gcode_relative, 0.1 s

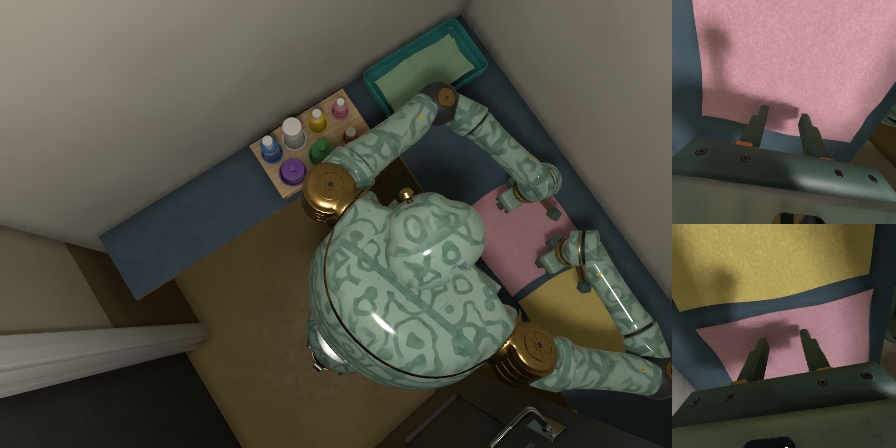R 364 -243 37, -1 0 -100, -95 30 1, 44. L 420 -78 35, 0 1 -100, -95 30 0, 43. Base. Camera -96 83 1472, 12 10 -99, 65 -76 1

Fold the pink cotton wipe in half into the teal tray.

T1 G91 G1 X-0.1 Y-0.2 Z-3.7
T2 G91 G1 X0.2 Y-0.6 Z-3.8
